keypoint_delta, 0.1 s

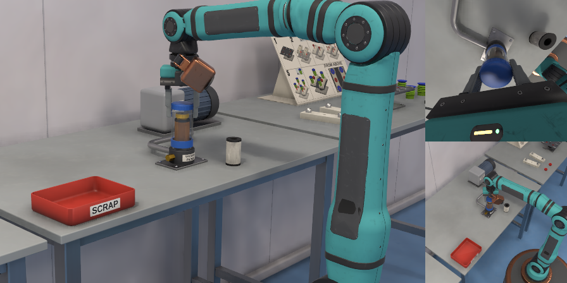R -69 393 1797, 0 100 0, 100 0 -5, 57. Camera 530, 1 25 97, 100 -2 0

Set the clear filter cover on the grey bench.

R500497500515500466485500535
